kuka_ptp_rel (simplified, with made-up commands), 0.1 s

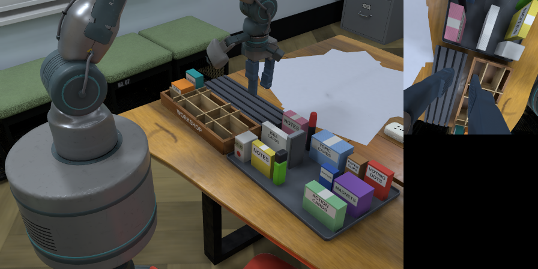R joints 26 29 112 1 40 -96, 483 -217 914, 1 1 -100, -93 36 0, 33. Torso joints 162. Base. Camera -513 -756 1556, 66 48 -58, 57 -82 -3

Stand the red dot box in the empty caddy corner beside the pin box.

PTP_REL {A1 2.53, A2 0.89, A3 -1.54, A4 0.01, A5 0.66, A6 -2.54}
